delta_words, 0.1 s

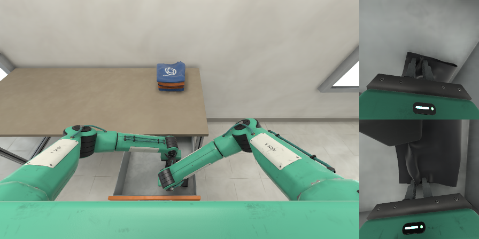R -48 850 212, 1 99 15, 100 -1 0, 18. L -47 849 329, -1 100 -4, 100 1 1, 19. Base. Head 0 52. Camera 1519, 0 79 61, 100 0 0

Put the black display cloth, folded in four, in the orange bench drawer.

R left 2 down 1 open 5 L left 2 down 1 open 4 B500500500
